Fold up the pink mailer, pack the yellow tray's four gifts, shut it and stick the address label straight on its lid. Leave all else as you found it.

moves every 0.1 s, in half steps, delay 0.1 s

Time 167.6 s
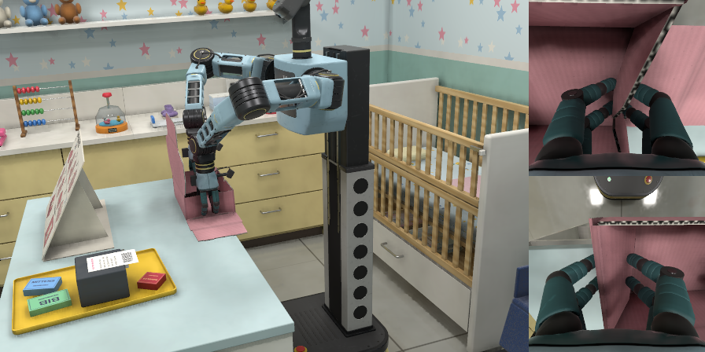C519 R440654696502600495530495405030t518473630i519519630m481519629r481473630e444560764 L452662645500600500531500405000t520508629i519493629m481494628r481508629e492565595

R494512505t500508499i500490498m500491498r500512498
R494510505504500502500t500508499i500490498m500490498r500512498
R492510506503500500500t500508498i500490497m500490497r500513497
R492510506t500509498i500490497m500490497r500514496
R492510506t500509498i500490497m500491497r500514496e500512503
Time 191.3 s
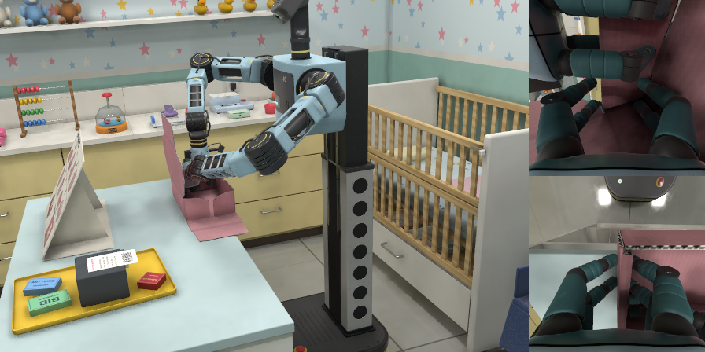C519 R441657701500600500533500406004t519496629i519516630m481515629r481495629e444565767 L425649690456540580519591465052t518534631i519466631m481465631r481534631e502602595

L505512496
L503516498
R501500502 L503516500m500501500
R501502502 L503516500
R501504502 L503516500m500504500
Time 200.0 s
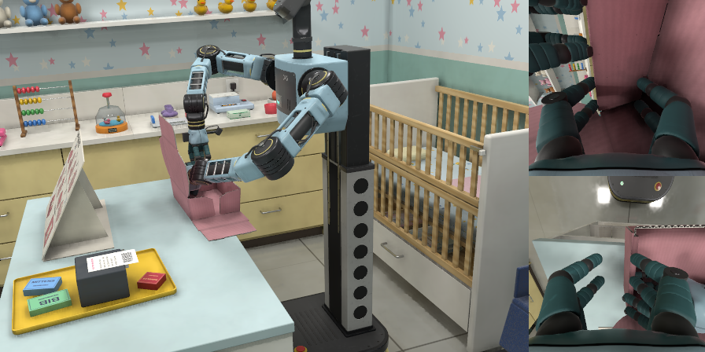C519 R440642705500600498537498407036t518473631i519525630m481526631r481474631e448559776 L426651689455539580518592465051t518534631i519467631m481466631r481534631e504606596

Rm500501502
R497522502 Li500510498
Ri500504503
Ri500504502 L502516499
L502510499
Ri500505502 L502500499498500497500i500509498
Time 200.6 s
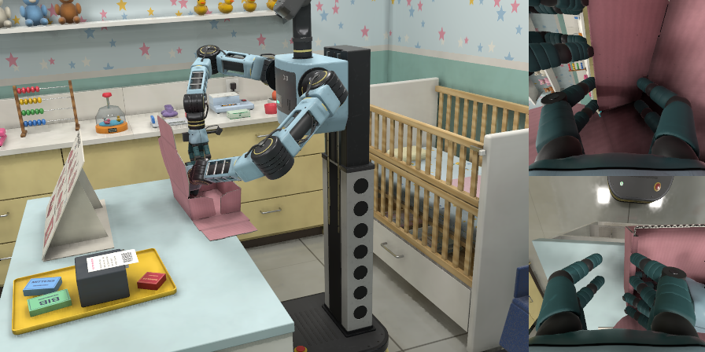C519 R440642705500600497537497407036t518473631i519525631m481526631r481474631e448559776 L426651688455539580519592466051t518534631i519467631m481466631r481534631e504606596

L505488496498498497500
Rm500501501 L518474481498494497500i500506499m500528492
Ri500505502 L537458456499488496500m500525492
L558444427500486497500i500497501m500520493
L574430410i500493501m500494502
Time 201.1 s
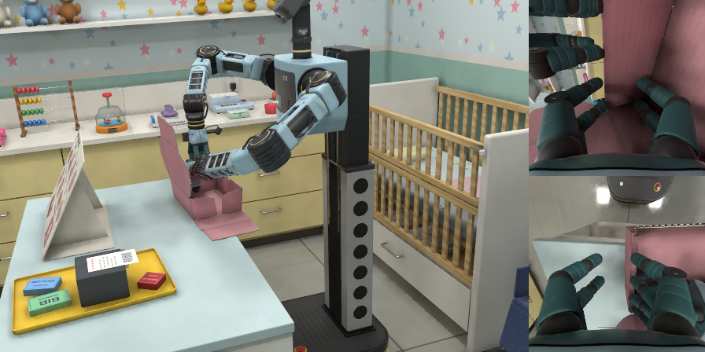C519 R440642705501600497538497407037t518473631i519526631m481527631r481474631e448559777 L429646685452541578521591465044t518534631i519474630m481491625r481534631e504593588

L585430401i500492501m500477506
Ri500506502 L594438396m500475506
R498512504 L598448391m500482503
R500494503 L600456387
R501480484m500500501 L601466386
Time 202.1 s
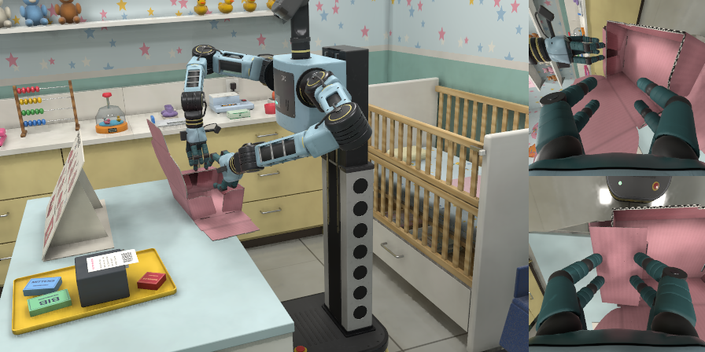C519 R440638695500600500538500408041t518473631i519530633m481527632r481474631e445557766 L465631643449541576523591466052t518534631i519466631m481466631r481534631e555579569

R509542407 L609532390517502512500
R505570438 L609540393528500519500
R502592463 L608554401531496524500
R498610481 L605572416534490527500
R495608494r500495502 L600594440530480525500
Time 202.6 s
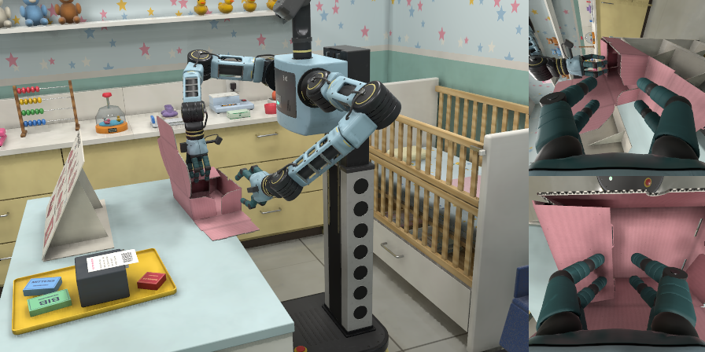C519 R442645677500600502539502408033t519477630i519527631m481526631r481478630e442561747 L487637621447528580516596478052t518534631i519466631m481466631r481534631e569568572

R493504501499500498500t500494503r500493503 L485492509498502497500
Rt500493503r500492503 L452462530486506488500
Rt500492503r500491503
R495506506t500494502r500492502
R499506506t500494502
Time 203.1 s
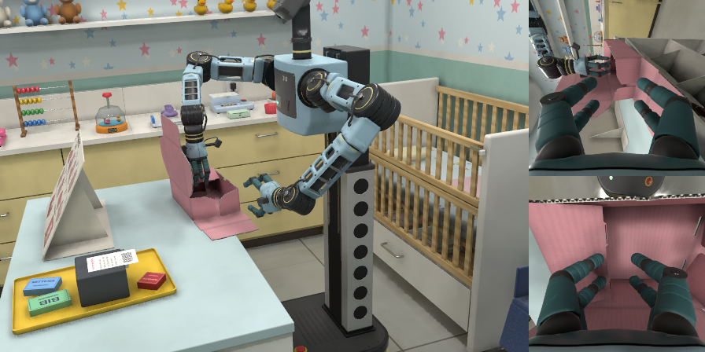C519 R442645676500600503539503408035t519475631i519526631m481526631r481476631e442561745 L489639618445523581513597482052t518534631i519466631m481466631r481534631e569569572

Rr500493502
Rr500493502 L500498503497500500500t500495500i500505500m500505500r500495500
L490486510484502492500r500490500
R499508508498500501500t500497500r500494501 L478470517466502486500t500495500i500505500m500505500r500495500
L466452524446502476500t500495500i500505500m500505500r500495500
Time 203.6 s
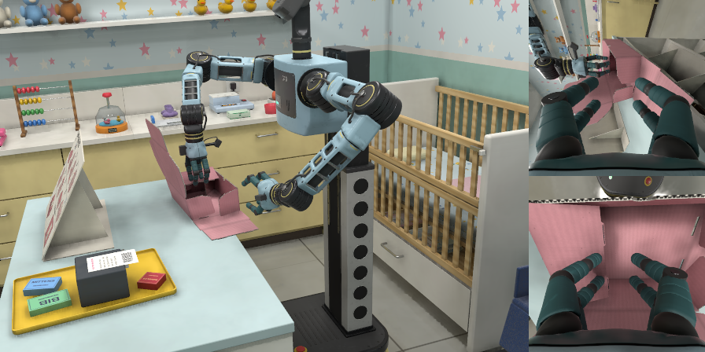C519 R442645675500600503539502408038t519473632i519526631m481526631r481473632e442561745 L489639618446526580515597479046t518531631i519469631m481469631r481530631e570568572

L455442527431500470500t500495500i500505500m500505500r500496500
Rt500498500r500495500 L449442532423500466500t500498500i500503500r500496500
L443450541421502467500t500498500r500498500
L441472548428504470500t500493498i500511497m500511497r500488497
Rt500498500 L436494542435502475500t500499500i500501500m500501500r500500499
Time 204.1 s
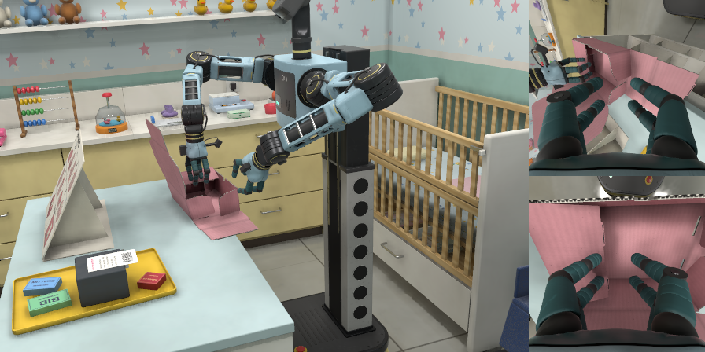C519 R442645676499600502539503408038t519473631i519526631m481526631r481473631e442561745 L482630624459567561531574440035t518525631i519474631m481475631r481524631e569557573

R499506506t500499500r500496501 L429510532437496478500r500502500e377746492
Rr500497501 L420520531433492476500e321758533
Rt500503499i500496499m500496499r500503499 L416528548428494470500i500498501
Rt500508498i500489497m500489497r500512497 L419540563425500469500
Rt500512497i500483495m500483495r500520495 L428554564428504472500
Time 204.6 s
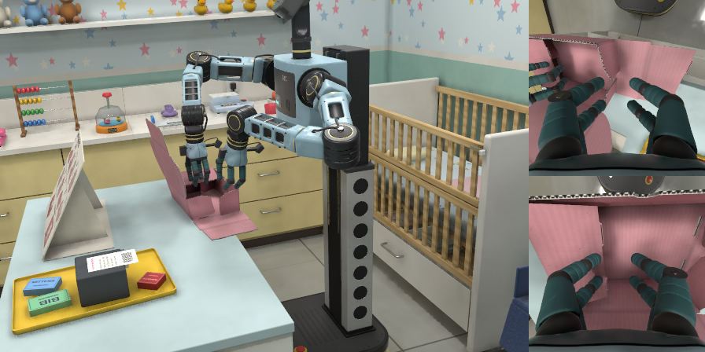C519 R442646676499600502539503408035t519473631i519525630m481524631r481472631e442561745 L468634632478595522541530414033t518524631i519476631m481476631r481524631e533603577

Rt500499501i500503501m500504501r500499501 L454574548443504489500
Rt500494502 L481594528461502502500
Rt500492502 L499598511478502514500
Rt500495501m500505501 L507592502486502518500e530530510
Rr500498500 L506574501489502516500
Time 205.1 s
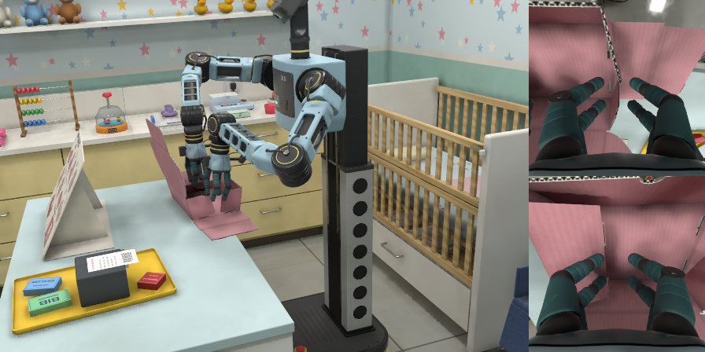C519 R441646676499600502539502408034t519474631i519524631m481525631r481475631e442561746 L460650639482598492542500409033t518524631i519475631m481476631r481524631e520611588

Rt500498500 L504558502493502513500
Ri500501500 L504538502
hold
hold
hold
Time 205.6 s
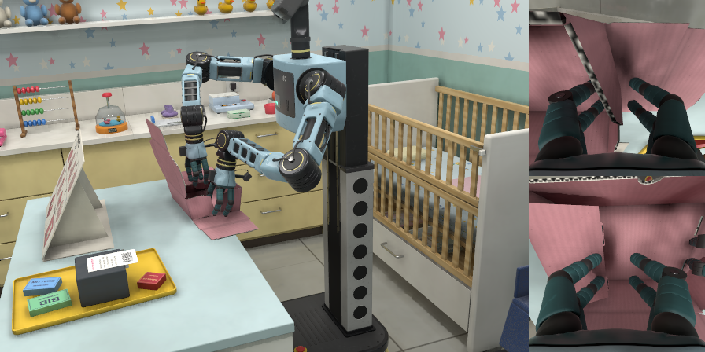C519 R441646676500600502539502408037t519473631i519526631m481526631r481474631e442561746 L460659639475596489541500409033t518524631i519475631m481476631r481524631e524613588

Rt500500501
hold
Rt500501500 L500498500502500496500t500496500i500505500m500505500r500496500
R503502500 L500496500506500488500
L497496500510500480500t500496500i500505500m500505500r500496500
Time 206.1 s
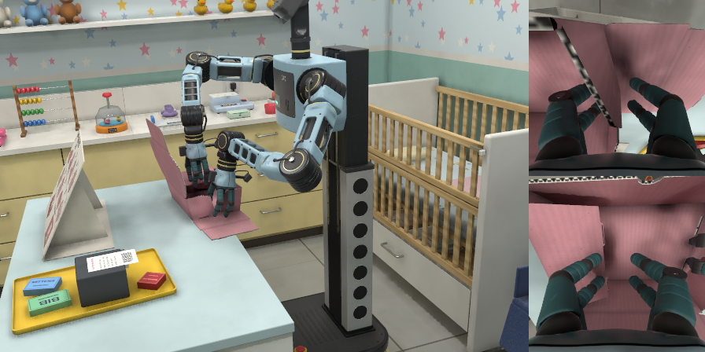C519 R441646676500600502539502408037t519473632i519526631m481526631r481474631e442561746 L460660639475596489541500409031t518523631i519476631m481477631r481523631e524613588

R503502498 L497496500510500477500t500496500i500505500m500505500r500496500
R502502499 L498498501510500480500t500496500i500505500m500505500r500496500
Lt500496500i500505500m500505500r500496500
L501498502t500496500i500505500m500505500r500496500
Lt500496500i500505500m500505500r500496500
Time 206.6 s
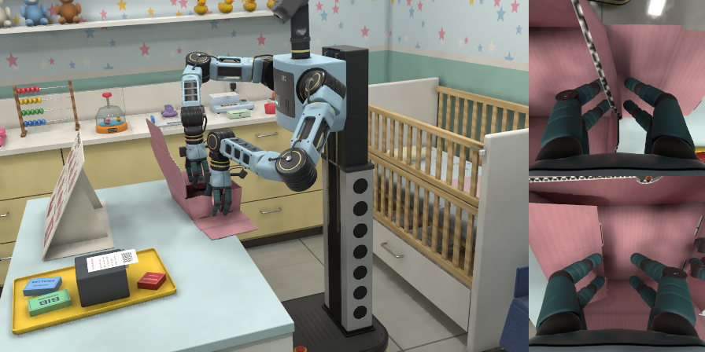C519 R441647676500600502539502408036t519473631i519526631m481526631r481474631e442561745 L460659639488599495541500409017t518517631i519484631m481484631r481517631e521613589

Rt500501500 Lt500496500i500505500m500505500r500496500
Lt500496500i500505500m500505500r500496500
Lt500496500i500505500m500505500r500496500
Lt500496500i500505500m500505500r500496500
L501500504500500497500t500495500i500505500m500504500r500496500
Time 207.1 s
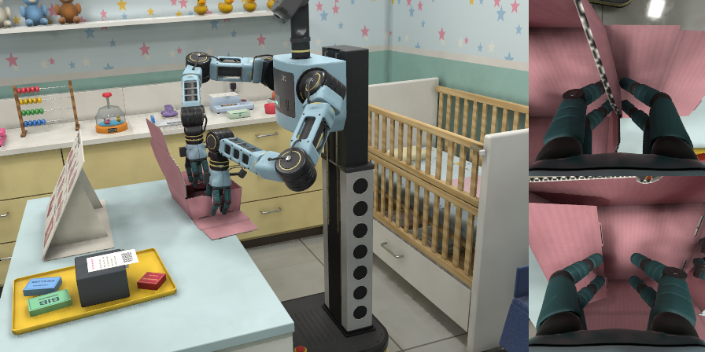C519 R441647676499600502539502408036t519474631i519526631m481526631r481474631e442561745 L460659639489599495541500409003t518511631i519491631m481491631r481511631e521613589

L497502510502500493500t500499500i500502499m500501499r500499500
L495506516504500489500t500490495i500517491m500516491r500484492
L492510522506500488500t500480487i500532477m500531478r500469480
L490512526506500485500t500472480i500540465m500539467r500460468
L488512527506500488500t500473482i500539467m500537469r500461469
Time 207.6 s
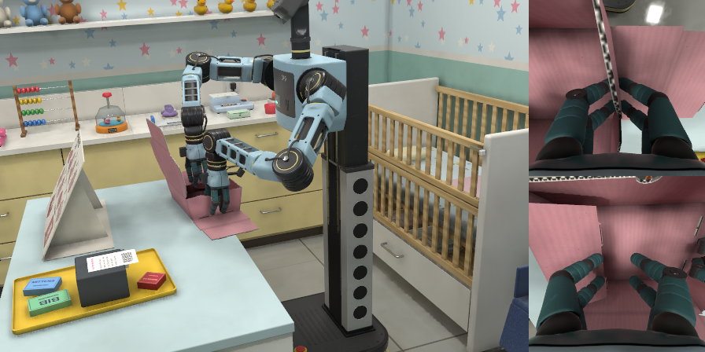C519 R442647676499600502539502408036t519474631i519526631m481526631r481474631e442561745 L459660641494600497541500409000t518507630i519495630m481496630r481509630e517614592

R501490502 L490514526504500489500t501474483m500536470
R501466502 L492522519r500462469
R502438506499500498500 L496526511502500496500
R503412513 L500528503
R498408537493498498500 L503526500
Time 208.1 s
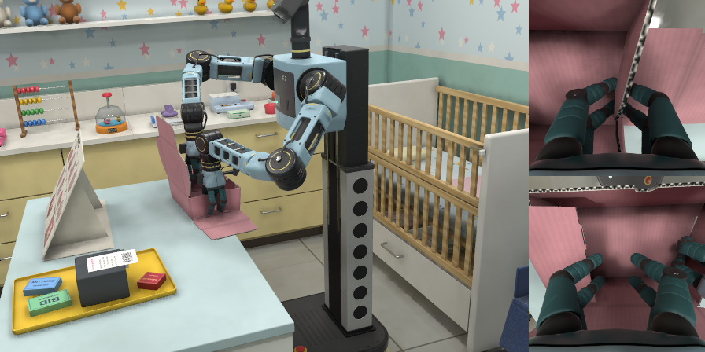C519 R442641677500600501539502408036t519474631i519526631m481526631r481474631e443558748 L457662646500600499542500409000t517507629i519495630m481496630r481508630e514615596

R489424574488498494500t500499500 Lm500537469r500462470
R476446610480496490500
R469466633475496487500
R464486637469496483500 L503522498
R461510629462498481500
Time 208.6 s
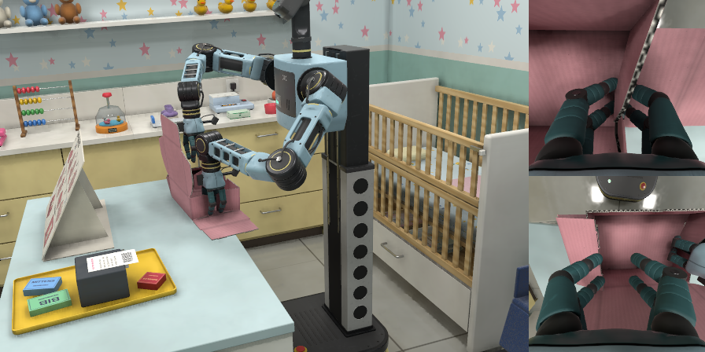C519 R439628694504599489541489409036t519474631i519526631m481526631r481474631e448557776 L457662646500600500542500409000t517507629i519496630m481496630r481508630e514615596

R459528613460500481500
R460536595461500482500
R468530570469500486500
R481518540
hold
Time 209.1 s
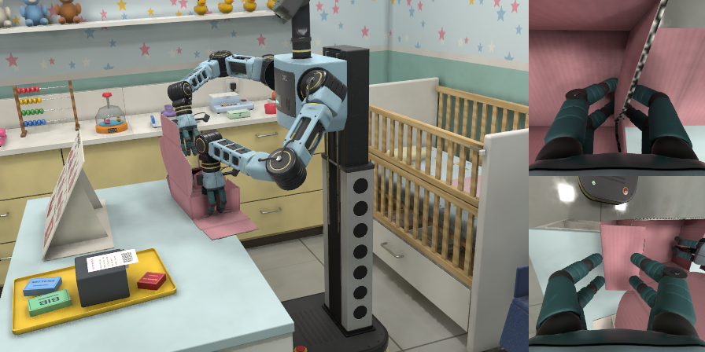C519 R432633713516592464539461416037t519473631i519526631m481526631r481474631e462567797 L457662646500600500542500409000t517507629i519496630m481496630r481508630e514615596

hold
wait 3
R500500497
hold
R501500494
hold
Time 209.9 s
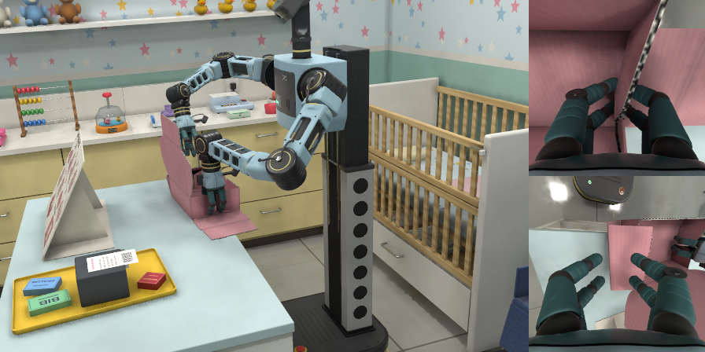C519 R431633715516591463538459417037t519473631i519526631m481526631r481474631e462567798 L457662646500600500541500409000t517507629i519496630m481496630r481508630e514615596

hold
hold
hold
R503512500488500491500t500490500i500511500m500511500r500489500
R504524505475500487500
R505536509461500479500t500492500
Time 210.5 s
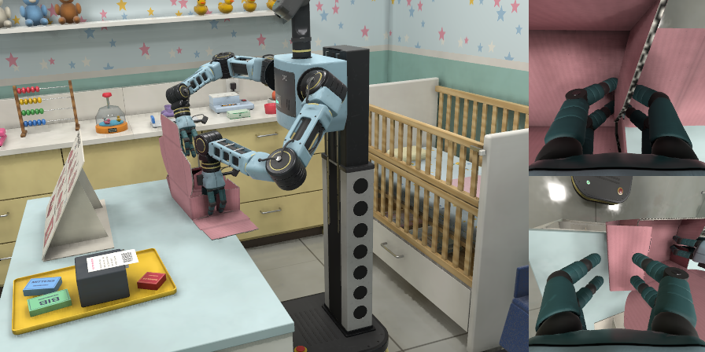C519 R431634714518590460538456418046t519468631i519531631m481531631r481469631e462567798 L457662646500600500541500409000t517507629i519496630m481496630r481508630e514615596

R504544512453500478500
R504548512449500476500
R505548509446500476500
R505544504445502474500
R505538496445502474500
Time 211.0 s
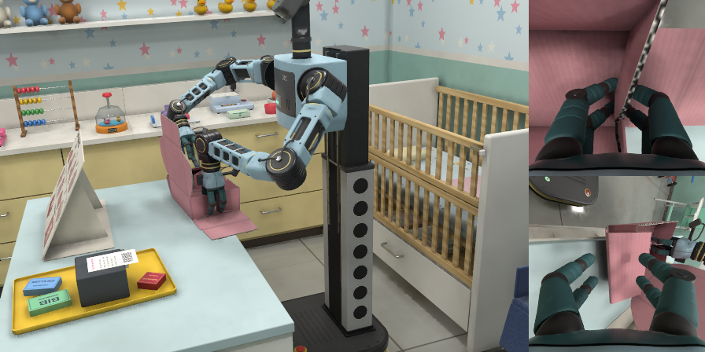C519 R433642716531568434529427438057t519463631i519537631m481537631r481463631e466574801 L457662646500600500541500409000t517507629i519496630m481496630r481508630e514615596

R506534488445502474500
R507528477447502478500e475546468
R516516462458502482500
R524500446474502490500
R529484437493500498500
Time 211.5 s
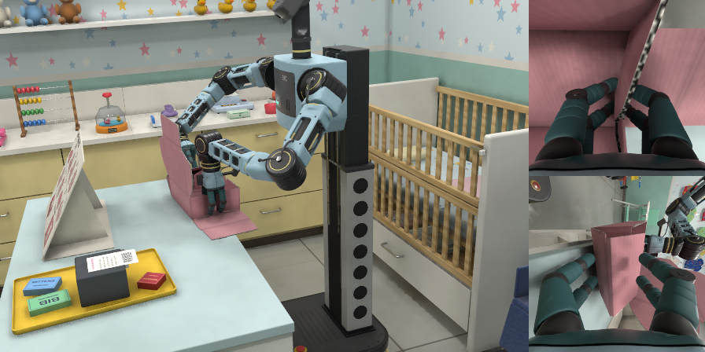C519 R435647712539536415515407467057t519463631i519537631m481537631r481463631e463583797 L457662646500600500541500409000t517507629i519496630m481496630r481508630e514615596

R531474435508500504500
R527476444524500512500
R523484452536500517500
R518494461544500521500
R514498466551500524500
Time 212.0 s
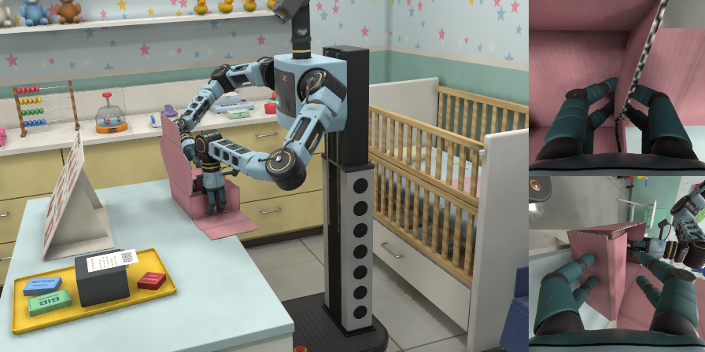C519 R440644701536550422521414454058t519463631i519537631m481537631r481462631e461579796 L457662646500600499541500409000t517507629i519496630m481496630r481508630e514615596

R511504471552500525500
R509510475552500525500
R508514481548500523500
R506514485540502519500t500500499
R503510488527502515500r500501500
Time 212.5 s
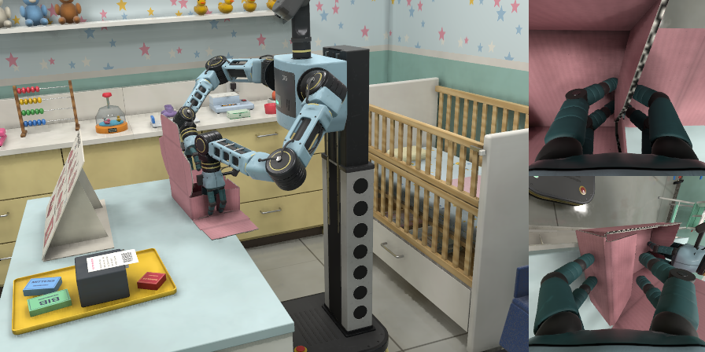C519 R442647697526579444533438429058t519463631i519537631m481537631r481462631e455569790 L457662646500600499541500409000t517507629i519496630m481496630r481508630e514615596

hold
Rt500501500
R500502497
Rr500502501
Rt500501501
R502504496510498503500t500500501i500495500m500495500r500501500
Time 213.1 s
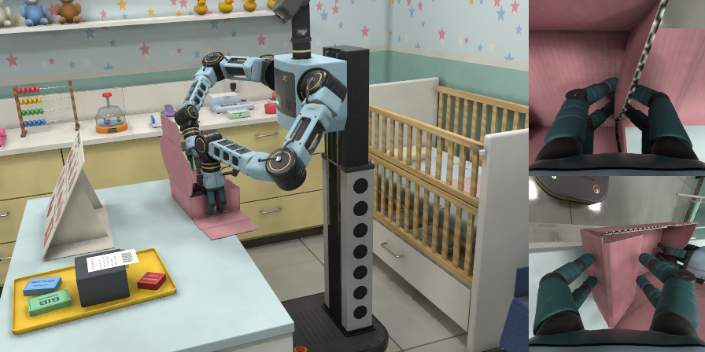C519 R442647696523583449534444425058t519463631i519537631m481537631r481463631e453567788 L457662646500600499541500409000t517507629i519496630m481496630r481508630e514615596

R504508492526498510500r500500499e481482469
R505514491541500517500i500495500m500495500e471476446
R504518489548500523500i500495500m500495500e465476429
R502520493550500525500i500495500m500495500e466474420
R499518496544500524500i500495500m500495500e471474424
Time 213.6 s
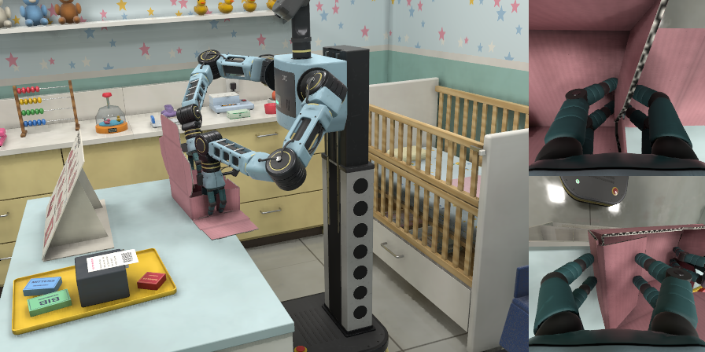C519 R442650696514594470540467414052t519462631i519530631m481530631r481462631e448563778 L457662646500600500541500409000t517507629i519496630m481496630r481508630e514615596

R499518498538500519500i500495500m500495500
R499516498532502515500i500495500m500495500r500500501
R498516501525502513500t500506499i500492498m500492498r500509500
R497514502520500510500i500492498m500492498r500510500
R496514505516500508500t500507499i500492498m500491498r500510499
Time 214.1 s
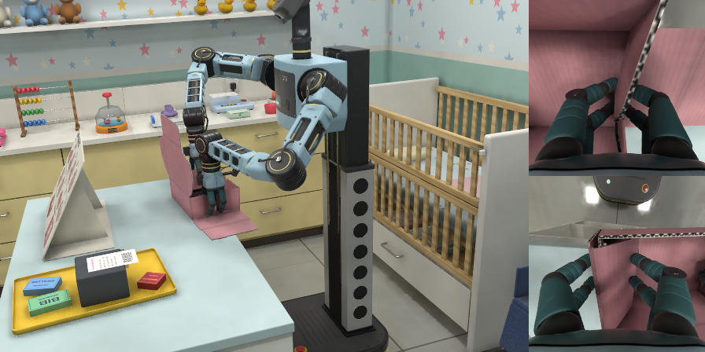C519 R442653696504600491541491409040t519467631i519523630m481523630r481468631e445560766 L457662646500600500541500409000t517507629i519496630m481496630r481508630e514615596

R496512505513500507500t500506500i500492499m500491499r500508499e494506479
R496512505511500504500t500505500i500492499m500492499r500507499e495516486
R496510505508500504500t500505500i500493499m500492499r500506499e496518495
R498510507t500505499i500492499m500492498r500507499e498516501
R496510508t500506499i500492498m500491498r500508499e500512503
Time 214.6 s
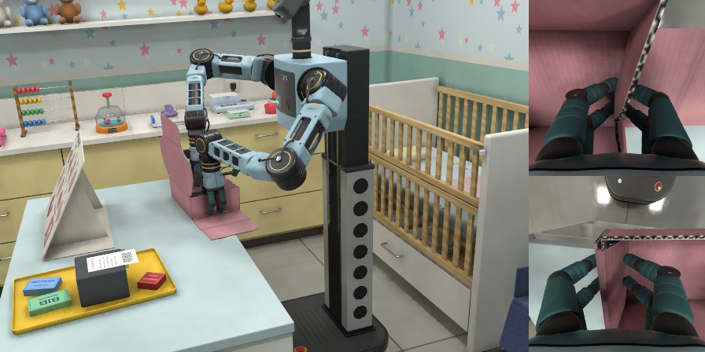C519 R441656698501600499542499409023t519475630i519515629m481514629r481477630e444562764 L457662646500600500541500409000t517507629i519496630m481496630r481508630e514615596

R497508510503500500500t500506499i500491498m500491498r500509499e501508507
R496506508t500506499i500491497m500490497r500509498
R496506508t500507499i500490497m500490497r500509498
R496504508t500507498i500490496m500490496r500510497
Rt500506498i500489496m500489495r500510496
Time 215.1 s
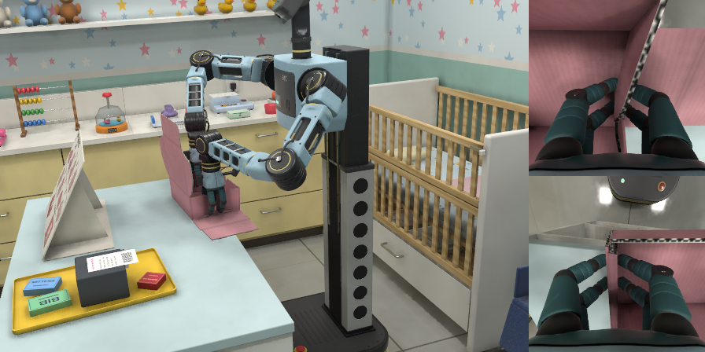C519 R441657699501600500542499409007t519484629i519507628m481507628r481485629e444563765 L457662646500600500541500409000t517507629i519496630m481496630r481508630e514615596

Rt500505498i500488495m500487494r500511496
Rt500505499i500486494m500486494r500511496
Ri500485493m500485493r500512495
R498504504t500506499i500484492m500483492r500513495
Rt500506498i500482491m500482491r500515494
Rt500507497i500481490m500481490r500516493
Rt500508496i500480489m500480489r500517492
Rt500509496i500480488m500479488r500518491 L503520498t501480488i500530478m500530478r500470479
R498504504i500478488m500478487r500519491 L503510500t501493496i500511494m500511494r500489494
R498502501t500510496i500477487m500477486r500520490 L503500500t500501500i500499500m500499500r500501500
R500502500t500511495i500477485m500476485r500521489 L501498502t500503500i500497500m500497500r500503500
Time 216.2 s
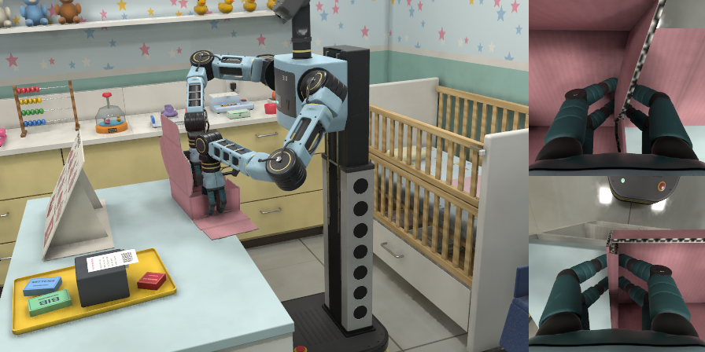C519 R440657699501600500542500409003t519487628i519506628m481506629r481487629e444563765 L457662646500600500542500409000t517509629i519494630m481495630r481509630e514615596

R502502499i500476485r500522489 Lt500504500i500495500m500495500r500505500
Rt500513494i500476484m500475484r500524487 Lt501518501i500479501m500479501r500518501
L503496500t502527501i500472501m500471501r500528501
Rt500515493i500474483m500474482r500526486 L504478495t501520501i500478501m500478501r500520501
Ri500473482m500473481r500527485 L504456489t501509500i500487500m500487500r500510500
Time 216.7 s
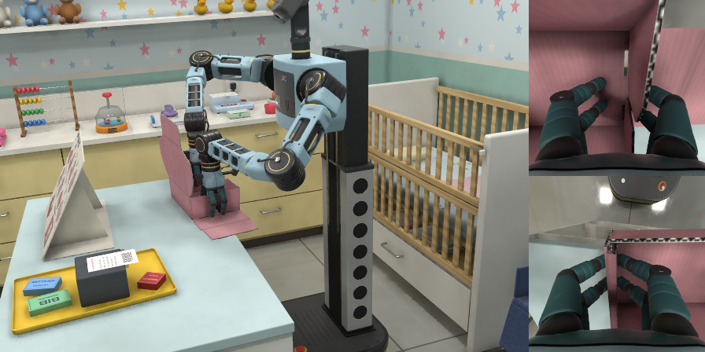C519 R440657699500600500542500409003t519486629i519505628m481506629r481486629e444563765 L457661646500600500541500409041t518531631i519473631m481473631r481530631e514615596

Rt500516492i500473481m500472480r500528484 L505428486t500501500i500495500m500496500r500502500
Rt500517492i500472480m500471479r500529483 L503408488i500499500
Rt500517491i500471479m500471478r500530482 L496396498505500504500
Rt500518491i500470478m500470477r500531481 L487396513513498507500
Rt500519490i500470477m500469476r500532480 L473420536529496518500
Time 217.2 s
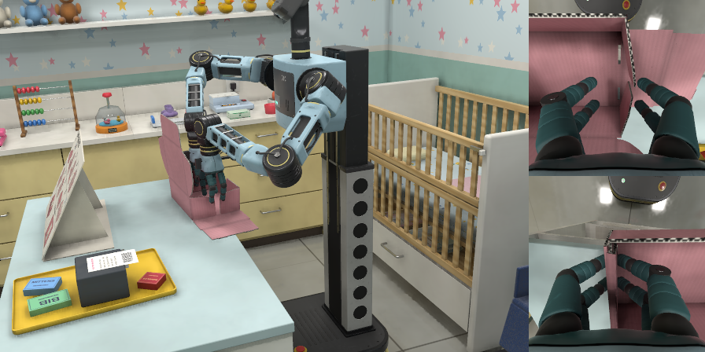C519 R440657699500600500542500409003t519486628i519505628m481505628r481487629e444563765 L456644645498600502542503409053t518535631i519466631m481466631r481535631e511610593

Ri500469476r500533479 L461448558544492527500
Rt500520489i500468475m500468474r500533478 L452470572554490534500
Rt500521489i500467474m500467473r500534477 L448480580559490537500
L447486582563490539500
L447494579563490539500
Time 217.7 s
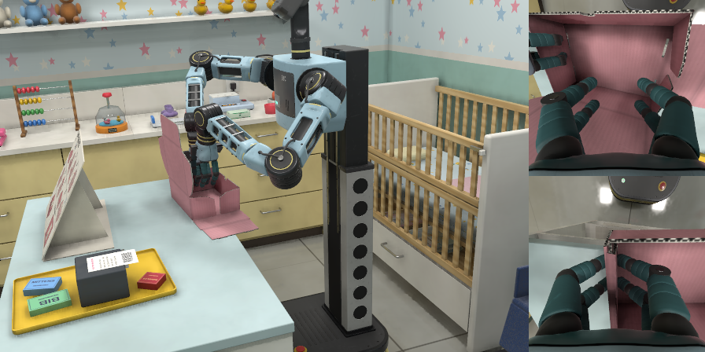C519 R440657699500600500542500409002t519486628i519505628m481505628r481487629e444563765 L447636659477591535542541419052t518535631i519466631m481466631r481535631e514615595

L448510573565490538500
L450526566565492538500
L451540561565492538500
Ri500467473r500535476 L451548558564490537500
L453550557555490531500
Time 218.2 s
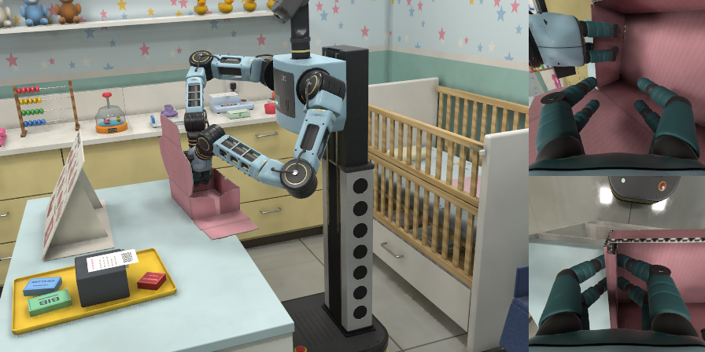C519 R440657699500600500542500409002t519486628i519505628m481505628r481487629e444563765 L436640674457560567531580448052t518535631i519466631m481466631r481535631e525625601

L453548557542492525500
L457542556525494516500
L463536554
L473526544505498504500
L482518532
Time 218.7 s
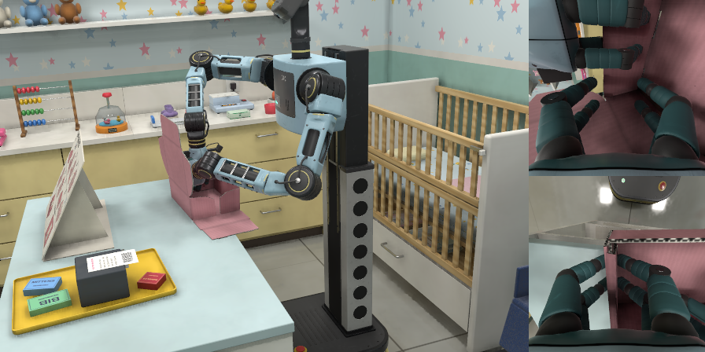C519 R440657699500600500542500409002t519487628i519505628m481505628r481487629e444563765 L427647685449541575523591466052t518535631i519466631m481466631r481535631e525631612

L492510519
hold
L500502503
hold
hold
hold
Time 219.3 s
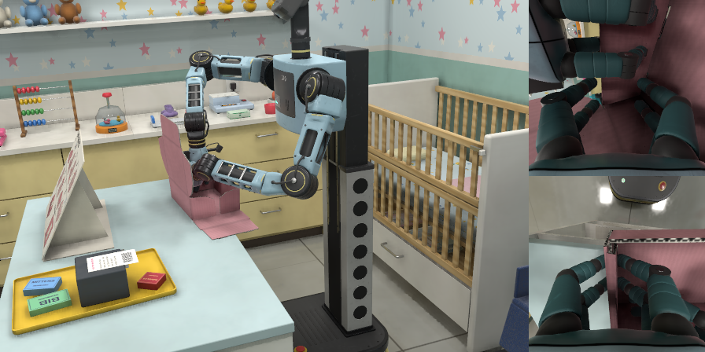C519 R440657699500600500542500409002t519487628i519505628m481505628r481487629e444563765 L426649687449541575523591466052t518535631i519466631m481466631r481535631e524631614

L502506499
L503512498
R504504499 L503518498
R504506499 L502518499
R504508499 L502518499
R503510500 L502516499
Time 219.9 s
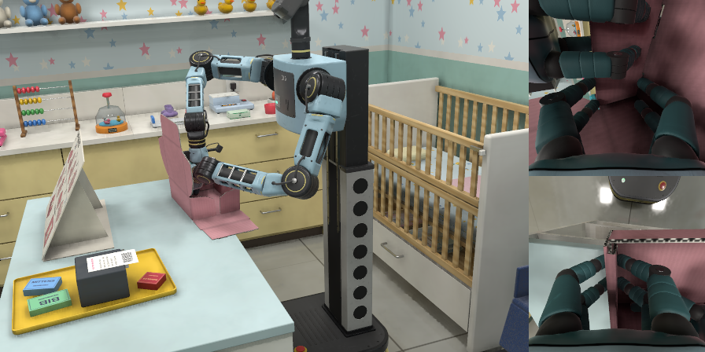C519 R440657699500600500542500409002t519486628i519505628m481505628r481487629e444563765 L426651687449541576523591466055t518535631i519463631m481466631r481535631e524631614

R503512500 L500514500
L501512502i500506500
Li500509500
L500508503i500511500
Li500512500m500503500
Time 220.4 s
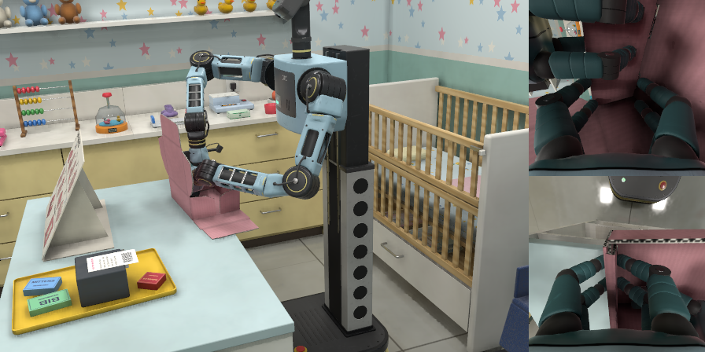C519 R440657699500600500542500409002t519486628i519505628m481505628r481487629e444563765 L426652686448540576523592467060t518535631i519459631m481464631r481535631e525632614

Li500514500
Li500515499
Li500517499m500504499
Li500518499
Li500519499m500505499
Rt500488505i500503502m500503502r500497500 Li500520499
R503512500t500482506i500505503m500505503r500496500 Li500521498
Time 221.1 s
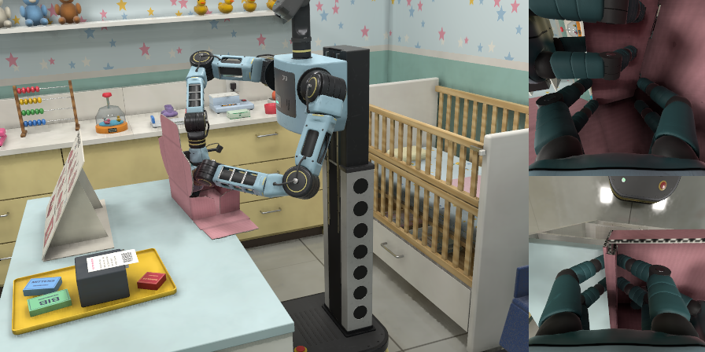C519 R440657699500600500542500409003t519486628i519505628m481505628r481486629e444563765 L426652686448539576523592468059t518535631i519460631m481465631r481535631e525632615

Rt500480506i500506504m500506504r500496500 Li500521498
Rt500493502i500506503m500506503r500500499 Li500518498m500499501
Rt500507498i500502500m500502500r500504498 Li500519497
Rt500511497i500497498m500498498r500508498 Lm500498501
R502500499t500509497i500493496m500495497r500511498 Lm500499500
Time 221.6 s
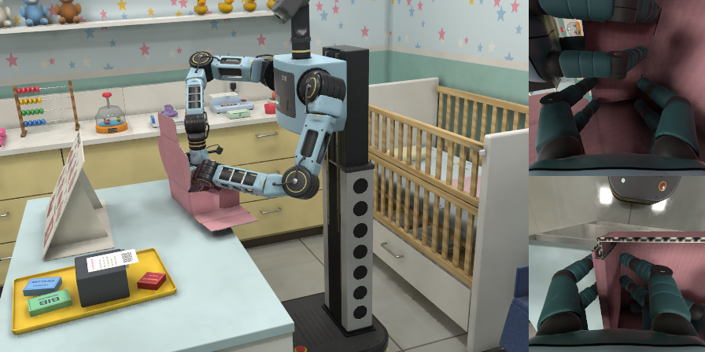C519 R440659699501600500542500409021t519474633i519511631m481511631r481482629e444564764 L426652687449540576523592467054t518535631i519465631m481467631r481535631e525632615

Ri500490494m500491495r500511498 Li500519497
Ri500489494m500489494r500511498
Ri500490495m500489495r500512497
Rm500492497r500513496
Ri500494499m500494499r500515495
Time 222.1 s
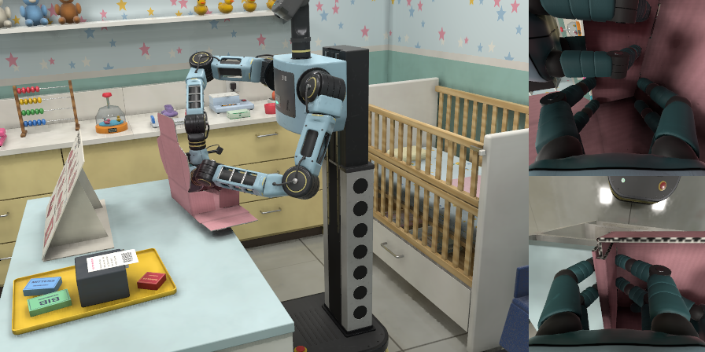C519 R440659699500600500541500409008t519480631i519504627m481504628r481483630e443564764 L426652687448540576523592467053t518535631i519465631m481466631r481535631e525632615

Ri500497500m500497500r500516493
Li500519497
L502506499t500494500i500510499m500505500r500494500
L505496496t500490500i500503500r500490500
L511482489t500495500i500501500m500505500r500495500
L523464474t500495500m500505500r500494500
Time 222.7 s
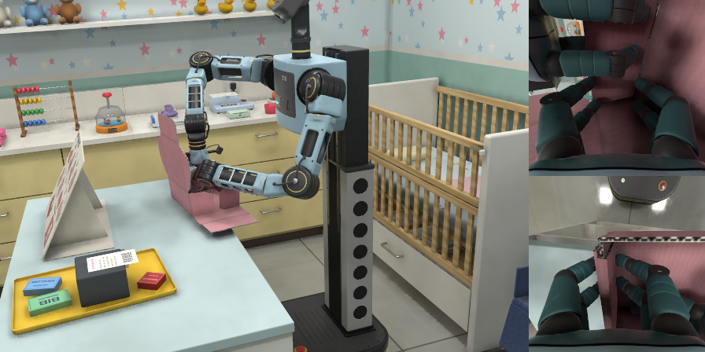C519 R440659699501600500541500409009t519480631i519505629m481505629r481484629e443564764 L427652686449540576523592467046t518528631i519465631m481470631r481529631e525632614

L537446459497500500500i500499500m500505500
L550440444488500494500t500496499i500507499m500506499r500493498
L555440434476502488500t500487496i500523495m500520494r500479493
L554440436461506479500t501500500i500505500m500501500r500499500e489456430
L549444442449508474500t500502501i500500501m500498501r500504501
